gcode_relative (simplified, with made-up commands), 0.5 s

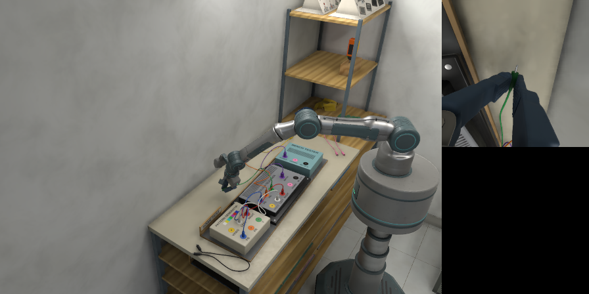R 811 96 57, 31 -23 -92, 71 -59 38, 9. Base. Camera 348 1556 1325, 26 -79 -55, -95 -30 -2

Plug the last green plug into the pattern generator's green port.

G91 G1 X0.0 Y1.0 Z23.5 A-3.5 B0.2 C2.0 S6.8
